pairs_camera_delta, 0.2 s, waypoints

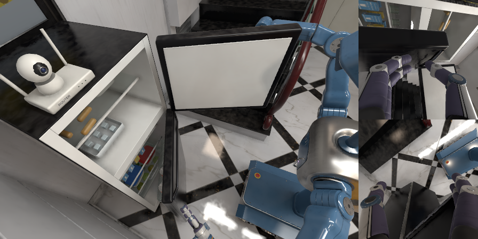R 443 -325 1033, 10 59 80, 55 64 -54, 126, tips 0 -75 146, 12 74 147, -12 74 147. L 28 435 820, -63 -70 33, 2 -44 -90, 26, tips 0 22 146, 12 -21 146, -12 -21 147. Camera 1221, -11 -58 -80

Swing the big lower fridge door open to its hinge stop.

R: position x=+0 y=+0 z=+0 index index_x=+0 index_y=+0 index_z=+0 | L: position x=-34 y=+26 z=-17 rotation rx=-2.5 ry=+1.6 rz=+0.6 grip=+1 thumb thumb_x=+0 thumb_y=+0 thumb_z=+0 index index_x=+0 index_y=-1 index_z=+0 middle middle_x=+0 middle_y=+0 middle_z=+0
